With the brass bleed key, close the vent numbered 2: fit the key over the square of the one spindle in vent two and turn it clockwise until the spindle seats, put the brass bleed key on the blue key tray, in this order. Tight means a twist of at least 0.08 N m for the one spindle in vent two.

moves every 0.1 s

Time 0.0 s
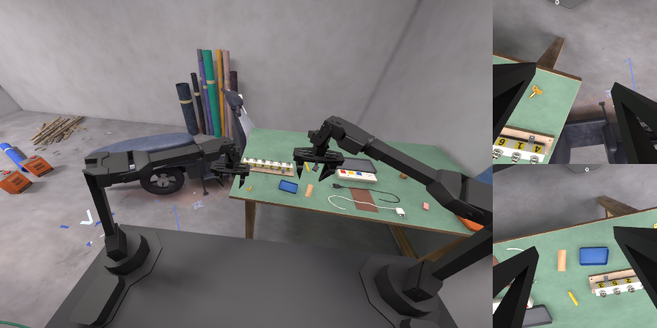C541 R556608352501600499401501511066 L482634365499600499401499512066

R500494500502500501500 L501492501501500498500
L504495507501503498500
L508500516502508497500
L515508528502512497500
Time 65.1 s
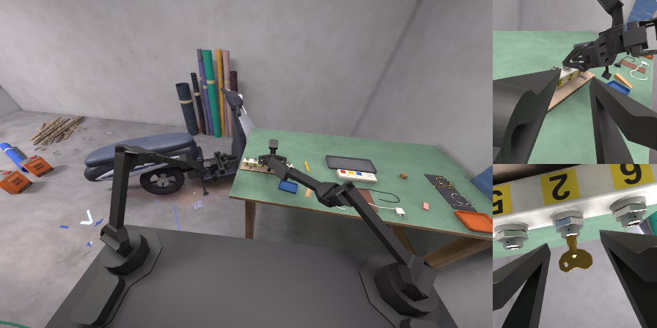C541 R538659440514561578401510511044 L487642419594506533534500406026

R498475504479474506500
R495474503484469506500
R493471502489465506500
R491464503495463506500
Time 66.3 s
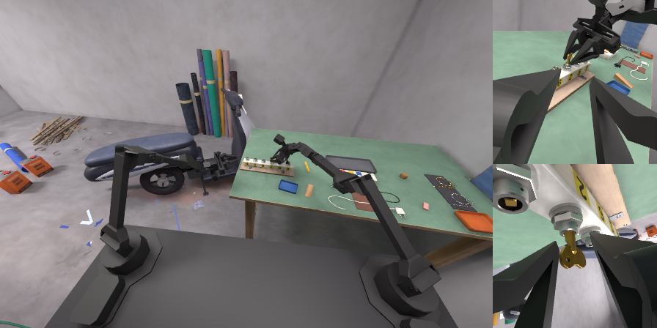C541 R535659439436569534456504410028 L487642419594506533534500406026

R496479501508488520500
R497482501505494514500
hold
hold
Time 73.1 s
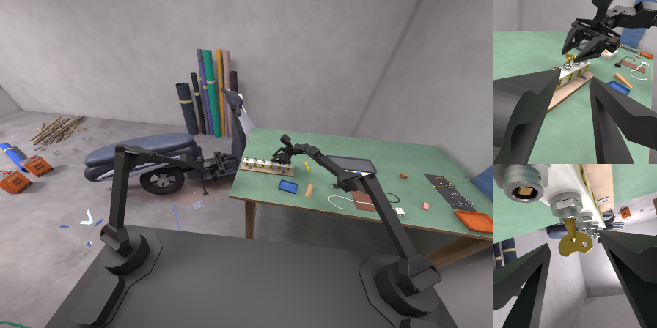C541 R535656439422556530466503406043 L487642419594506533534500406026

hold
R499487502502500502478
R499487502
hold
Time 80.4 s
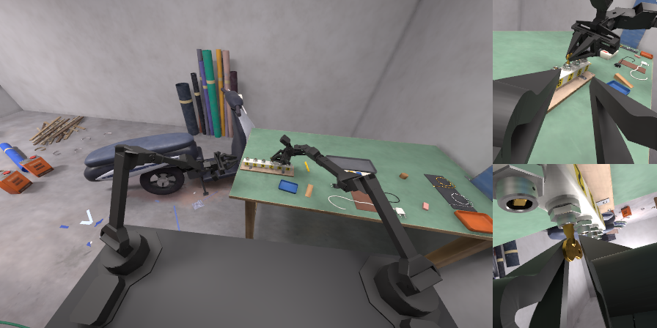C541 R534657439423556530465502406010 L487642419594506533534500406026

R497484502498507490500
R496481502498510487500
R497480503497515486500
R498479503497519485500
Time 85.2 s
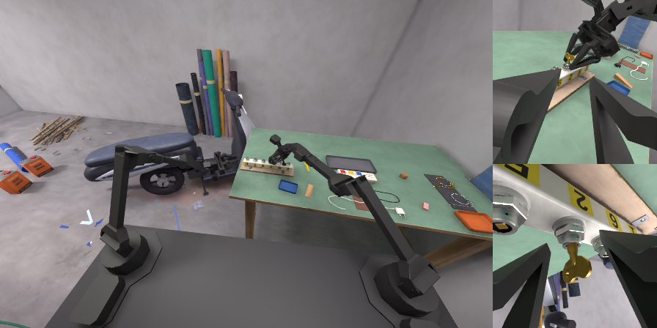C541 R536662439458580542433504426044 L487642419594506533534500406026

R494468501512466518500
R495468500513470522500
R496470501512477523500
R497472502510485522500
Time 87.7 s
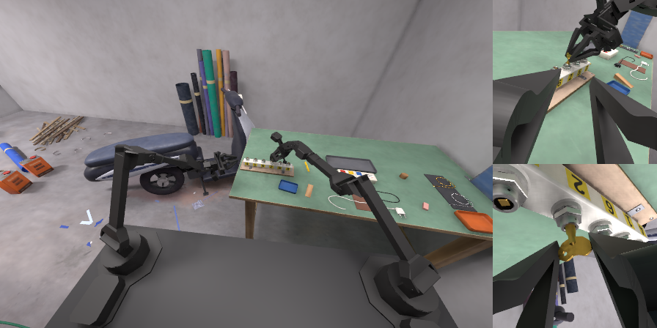C541 R536658440458580544430503428026 L487642419594506533534500406026

R500489501501524496500
R500490501502524497500
R501490500503524498500
R501492500504525499500
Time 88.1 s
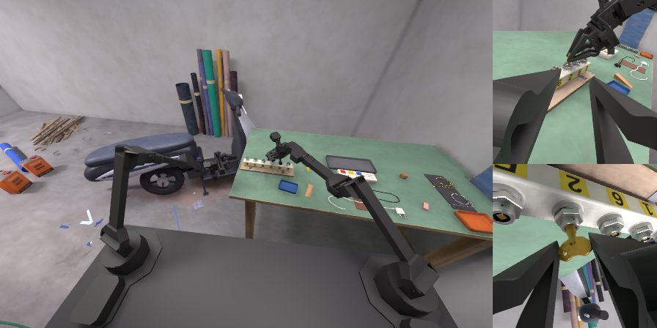C541 R536658440477581554411505455026 L487642419594506533534500406026

R501493500505525500500
R500492500507524500500
R500492501509522500500
R500492501510520500500
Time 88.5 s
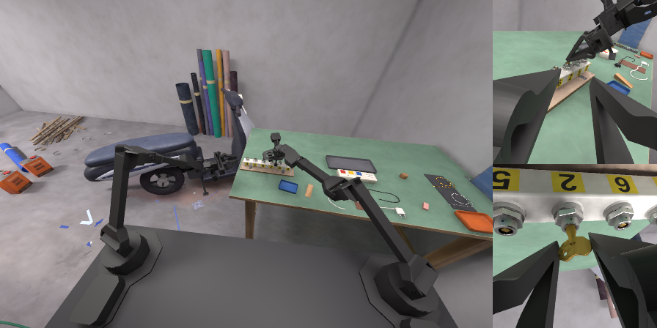C541 R537658440493577563402506482026 L487642419594506533534500406026

R500491501510517500500
R499491501510513500500
R499491501508509500500
hold
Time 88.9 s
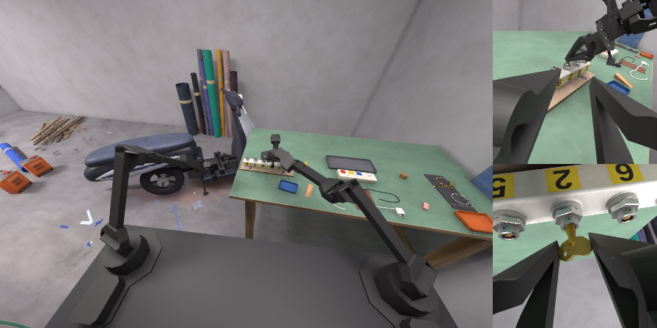C541 R537657440503571570400506498026 L487642419594506533534500406026

hold
hold
R498492501502500501514
hold
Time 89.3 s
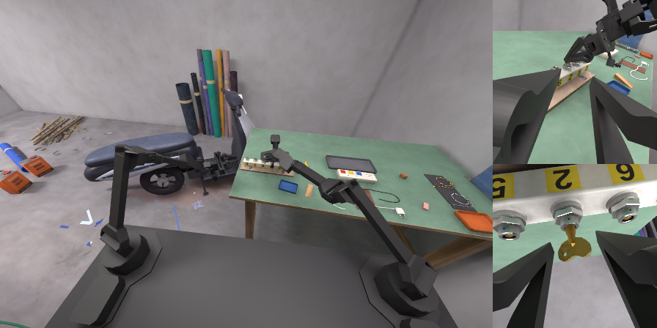C541 R537658440504571570400507499040 L487642419594506533534500406026

hold
hold
R498490501501499501500
R498487502498494502500
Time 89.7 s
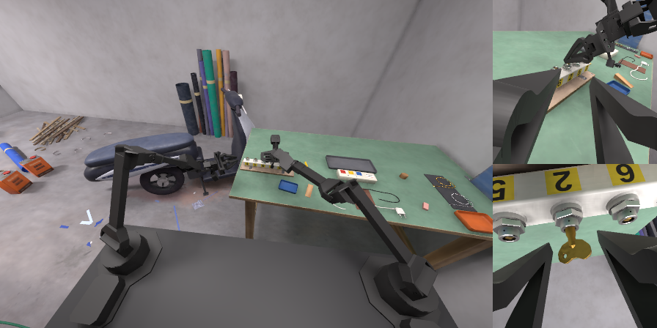C541 R537658440504571570400507498040 L487642419594506533534500406026

R498483504495488503500
R499480505494481503500
R500476507494478503500
R500475507496478504500
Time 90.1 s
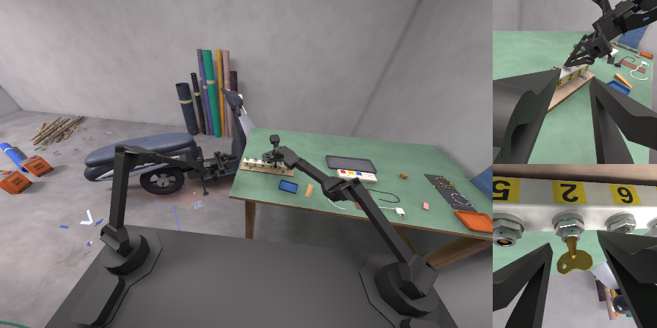C541 R537660440493578562403508479040 L487642419594506533534500406026

R497471506499480504500
R495474503501487505500
hold
hold
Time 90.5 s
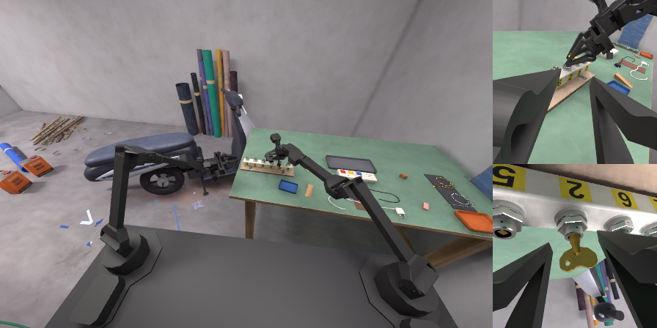C541 R537660440481581556408504462040 L487642419594506533534500406026

R496472503504499503500
R497471503
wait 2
R498467503
R498464504
R498461504505500503500
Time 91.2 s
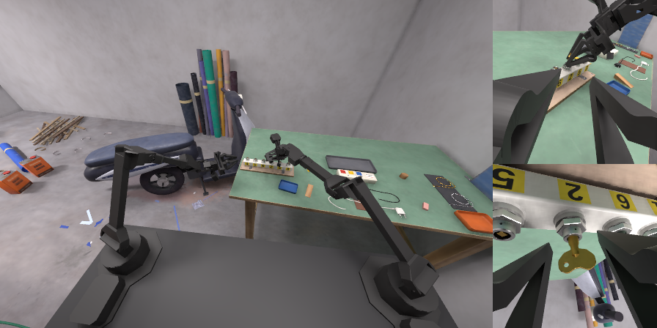C541 R537660440481581555408504462040 L487642419594506533534500406026

R497460505
hold
R498466504
hold
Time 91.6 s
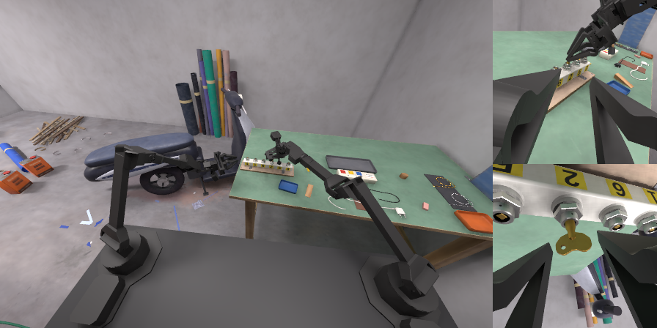C541 R537657441480580556408504462040 L487642419594506533534500406026

hold
R498472503504500503480
hold
hold
hold
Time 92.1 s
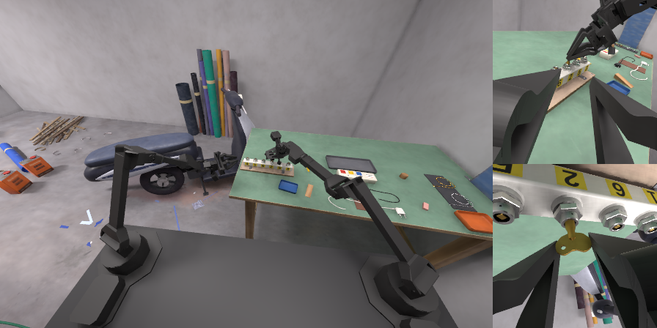C541 R537657441480580556408504462026 L487642419594506533534500406026

R498473502
R499478501504502502492
R499484499503505501500
R500489498503510500500
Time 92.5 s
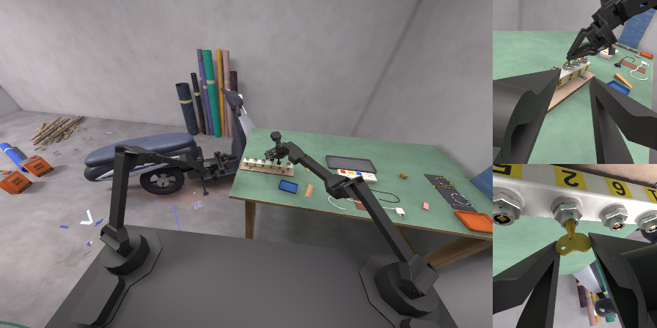C541 R537657441482580557406504465026 L487642419594506533534500406026

R500492499504513500500
R500491500505515501500
R500493500506515501500
R500494500506514501500
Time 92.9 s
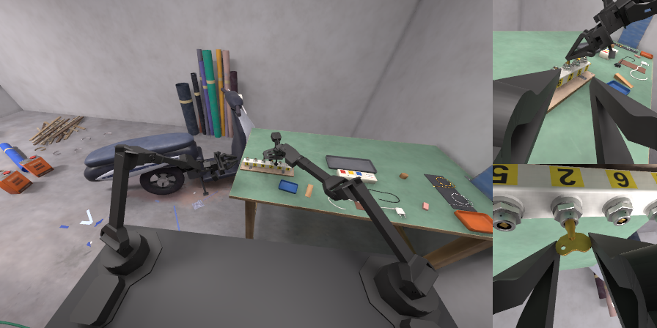C541 R537657441491577563402505481026 L487642419594506533534500406026

R500495499506514501500
R500495499506513501500
R500495500507512500500
R499495500507510500500
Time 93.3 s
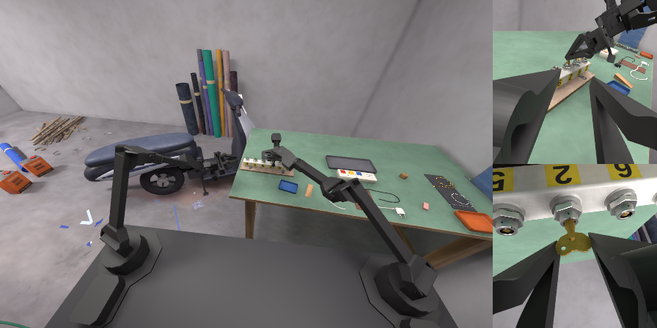C541 R537657441499573568400505494026 L487642419594506533534500406026

R499495500507510500500
R500495500508510500500
R500495499509510501500
R500495499510509500500
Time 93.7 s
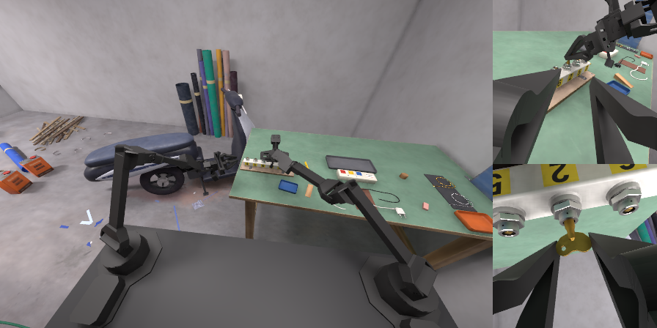C541 R538656441508566574400506506026 L487642419594506533534500406026

R500495499510508500500
R500495499509507500500
R499494499509507500500
R499495499508505500500
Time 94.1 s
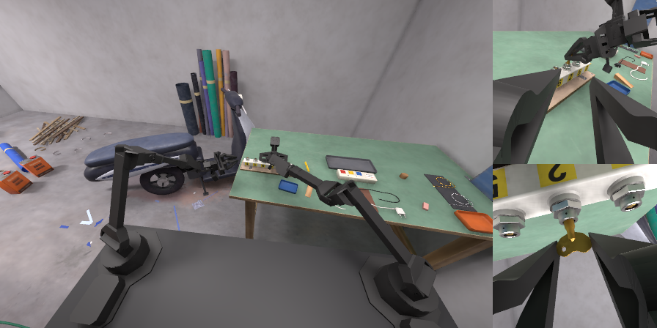C541 R538656441514559580401506513026 L487642419594506533534500406026

R499495500507504500500
R499495500
R499495500503501501500
hold
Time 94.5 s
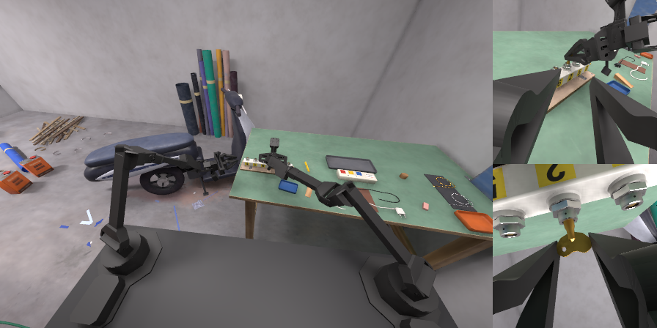C541 R538656441517555582401507516026 L487642419594506533534500406026

hold
R499495500501503502500
R499495500501505502500
R499496500501506502500
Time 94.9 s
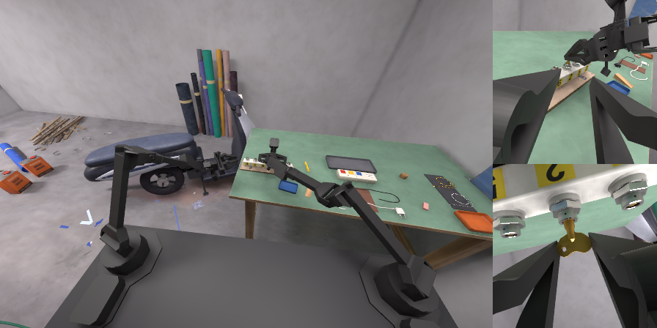C541 R538656441519554582402507518026 L487642419594506533534500406026

R499495500501506502500
R500496499501506502500
R500494499
R499492499502504503500
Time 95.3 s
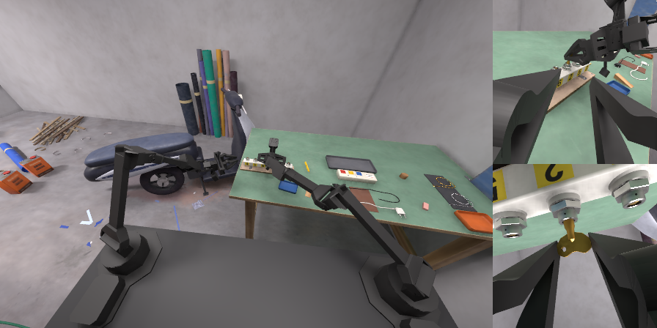C541 R538656441523554581403507523026 L487642419594506533534500406026

R500494499
R500495499501502502500
R500496499
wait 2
R499490501501500502500
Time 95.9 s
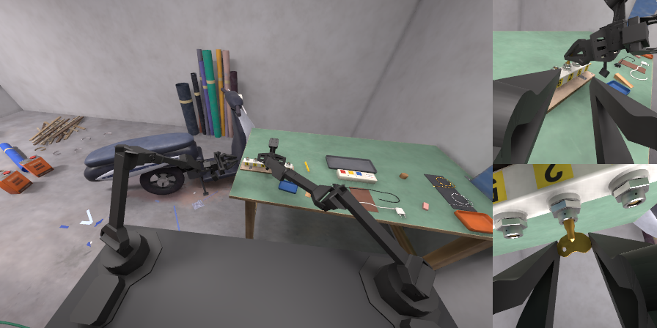C541 R538656441523553581403506524026 L487642419594506533534500406026

R499485502502498502500
R499479503502497503500
R499476503503496503500
R500475502
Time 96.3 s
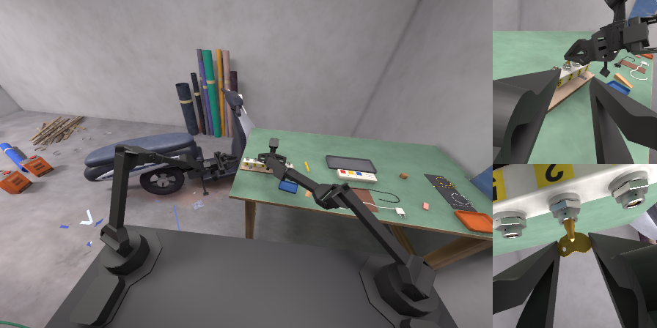C541 R538655441521553582402506521026 L487642419594506533534500406026

R500472502
R500467502
R499462503
R499458503
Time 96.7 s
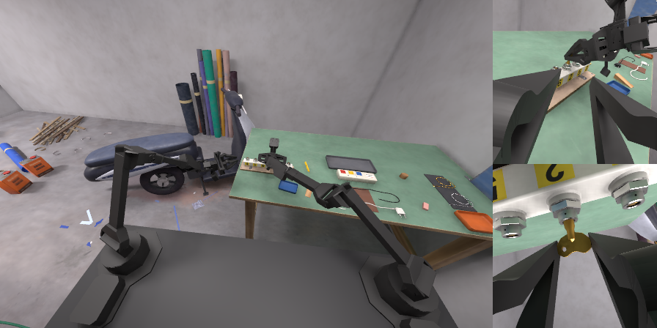C541 R538656441520554582402506520026 L487642419594506533534500406026

R499454503
R500450503
R500448503
R500450503
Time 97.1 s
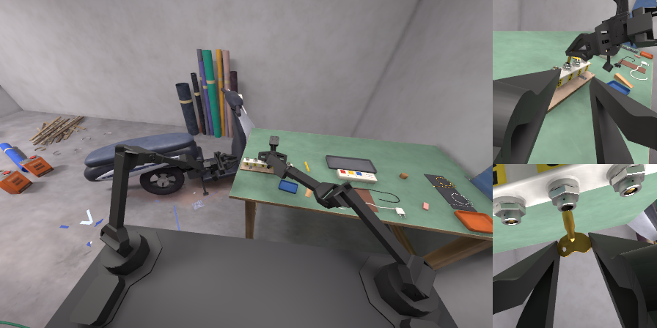C541 R538652441520555581402508519026 L487642419594506533534500406026

hold
hold
hold
R502463497499499504506
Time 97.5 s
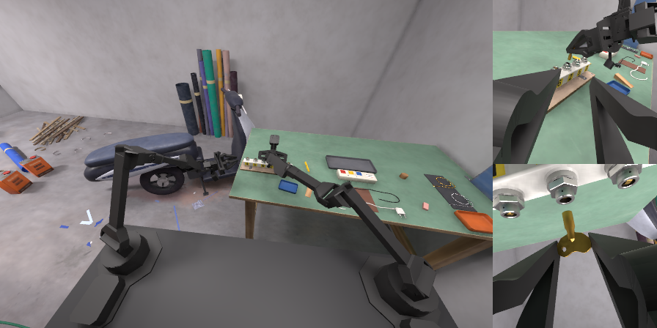C541 R538651440520555581402507520026 L487642419594506533534500406026

R505465490492499504500
R510466481485498504500
R514469474482498504500
R517471470481498505500
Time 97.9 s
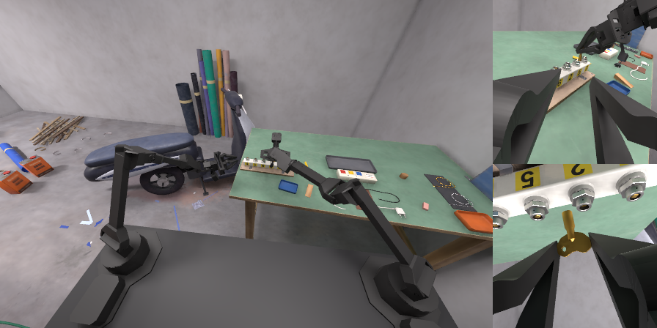C541 R540650435518568571402510516026 L487642419594506533534500406026

R518474469481498505500
R518477468482497506500
R518481468482497505500
R518484469482497506500
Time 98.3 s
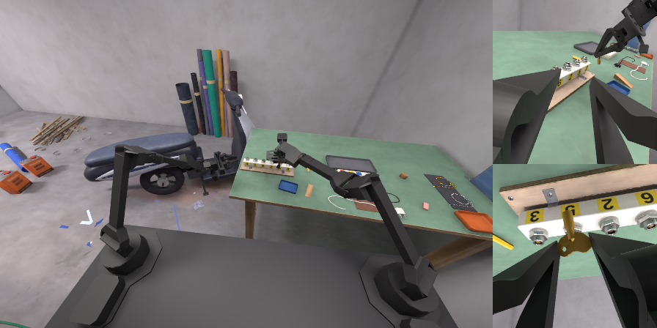C541 R547651423514585550401511509026 L487642419594506533534500406026

R518486470482497506500
R518490470482496506500
R518494471482496506500
R517507472481496505500
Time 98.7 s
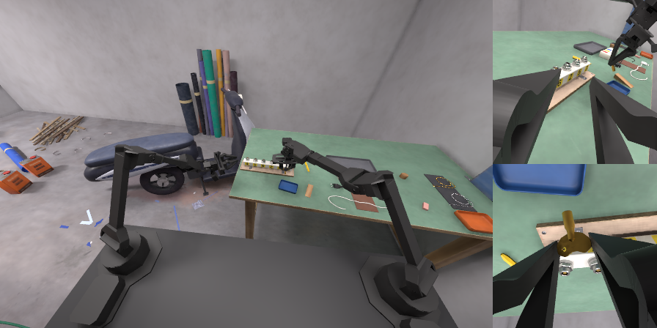C541 R553656413509595529400510501026 L487642419594506533534500406026

R515518474479497505500
R511518480480497506500
R508516486481497506500
R505514492485497505500
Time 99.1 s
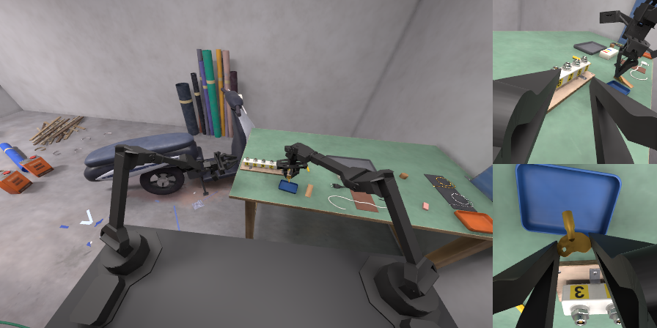C541 R557664406504600505400505495026 L487642419594506533534500406026

R501507497490498504500
R499500500
R497496502
R497493503501500502500
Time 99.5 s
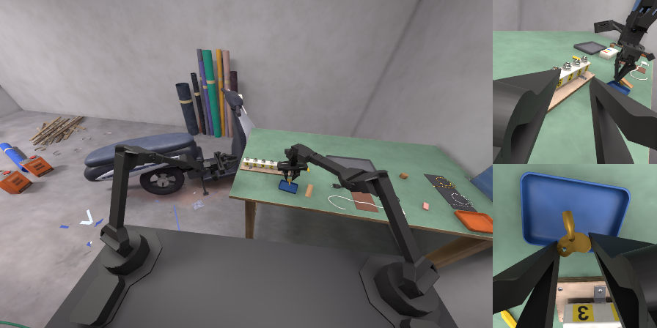C541 R558667404503600498400503494026 L487642419594506533534500406026

hold
R498493504
R499498502
R499505501
R498510498501500502500
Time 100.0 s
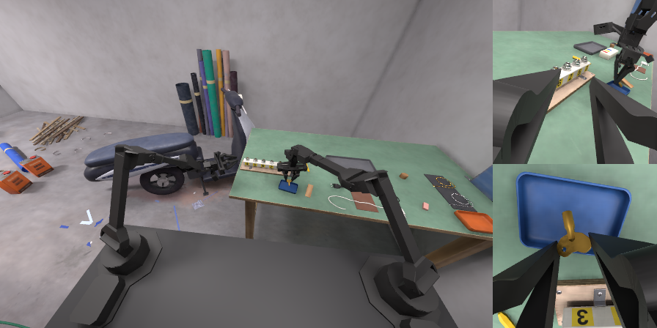C541 R558669404502600498400502494026 L487642419594506533534500406026

R497512497
R497511497
R497509499
R497508501
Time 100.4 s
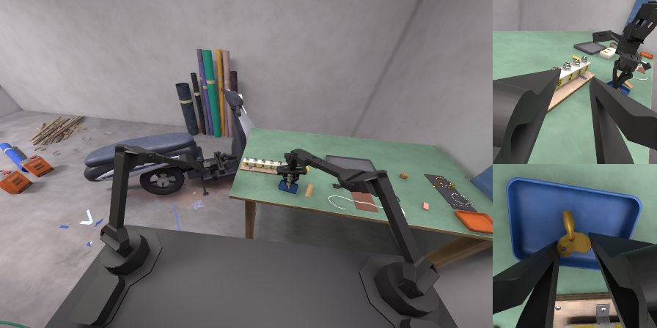C541 R557674403501600498400501494026 L487642419594506533534500406026

R497506502501499501500
R498505502
R498504502
hold
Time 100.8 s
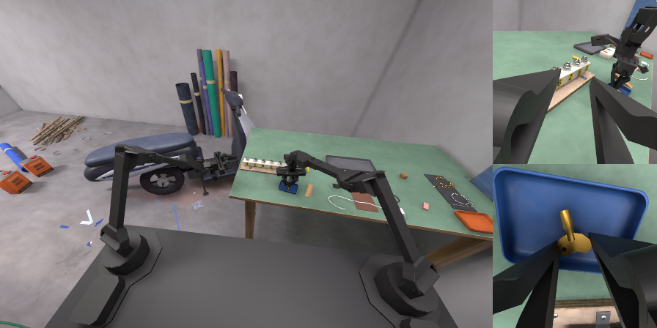C541 R557677404501600498400501494026 L487642419594506533534500406026

R499500501
hold
hold
R499497501501500500510
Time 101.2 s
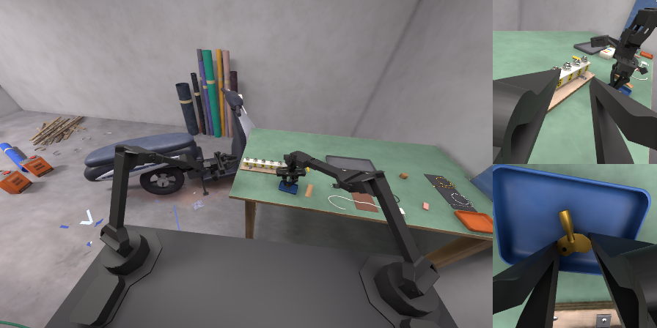C541 R557677404501600498400501493026 L487642419594506533534499406026

hold
hold
hold
R498487503502500501500 L498488500502500498540
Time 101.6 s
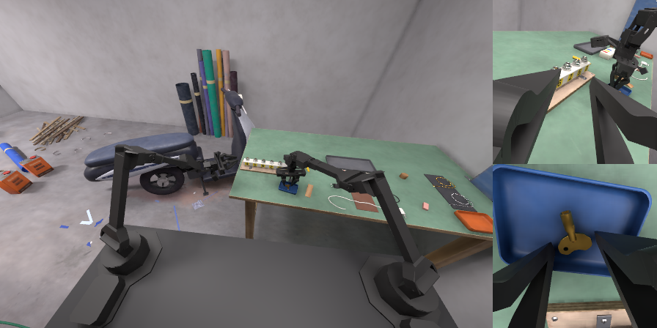C541 R557677404501600498400501493036 L487642419594506533534499406027

R497468505504500502500 L495488499
R498452504505500503500 L490488497
R499438501505500503500 L484487496
R501429498505500503530 L479484495
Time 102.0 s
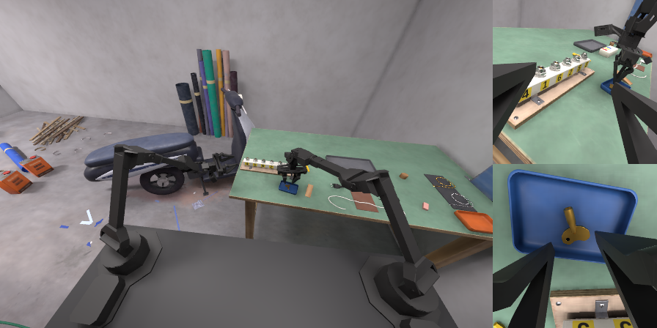C541 R557672403501600498400501493036 L485643418594507533533498406066

R504431491 L477480494
R507436485 L477479494
R510440480 L478480493
R510446479 L480480493
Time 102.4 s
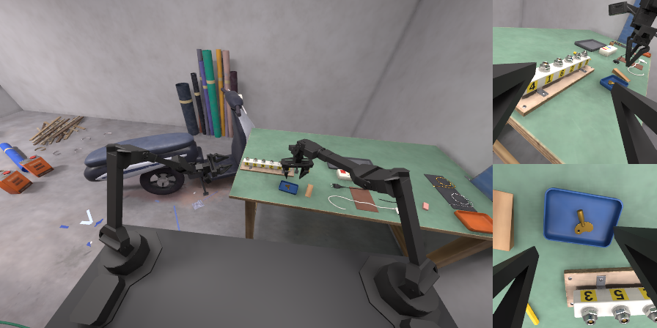C541 R560655398501600499400501493066 L477643415594507534534498406066

R509454481504500502500 L483481494
R506463486 L488481495
hold
hold
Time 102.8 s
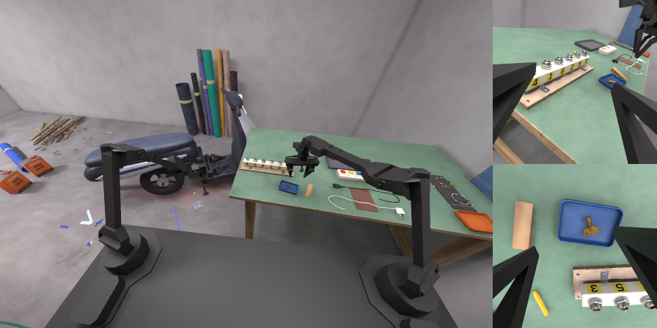C541 R563649393501600499400501493066 L473642414594506534534498406066

R500482499
R499482500
hold
hold
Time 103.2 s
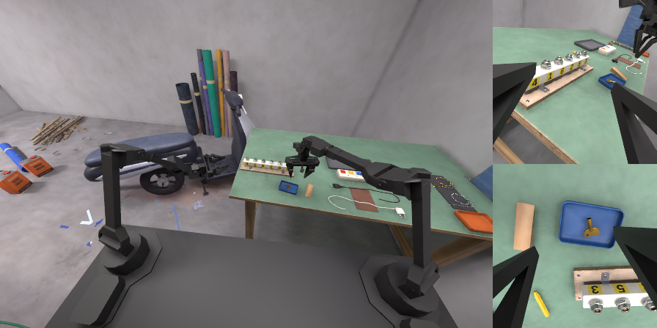C541 R563649393501600499400501493066 L473642414594506534534498406066

hold
hold
hold
hold
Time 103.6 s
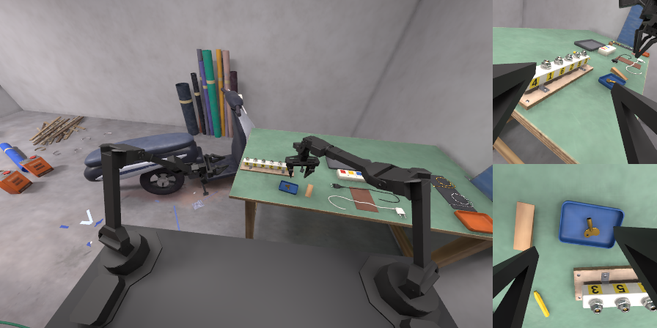C541 R563649393501600499400501493066 L473642414594506534534498406066

done
